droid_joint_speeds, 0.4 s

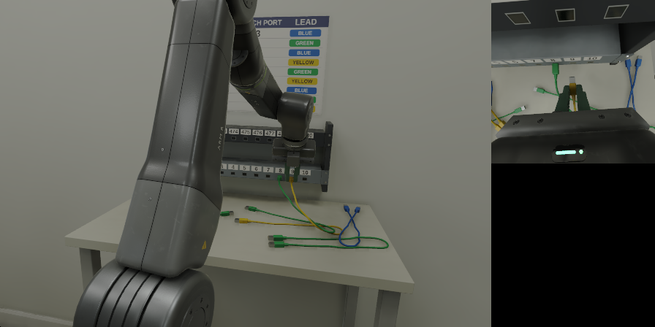R joints -11 29 80 8 43 -16, 650 70 918, 44 19 -88, 38 -92 0, 12. Torso joints 312. Base. Camera -145 -244 1144, 84 50 -22, 51 -86 3

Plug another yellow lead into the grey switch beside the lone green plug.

[-0.03, 0.13, -0.12, -0.07, -0.01, 0.15, 1.00, 0.000, 0.000, 0.000, 0.000]
